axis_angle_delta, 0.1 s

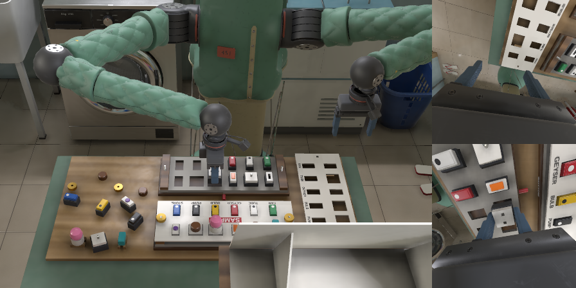R 683 -51 68, 0 0 -100, 100 7 0, 41. L 592 343 181, 0 0 -100, 7 -100 0, 90. Base. Camera 1801 -2 1232, -73 -3 -68, -6 100 2

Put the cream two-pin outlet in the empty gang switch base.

right position: 0.0 0.0 -0.2; gripper: 3.2
left position: 0.0 0.0 0.0
base: 0.0 0.0 0.0
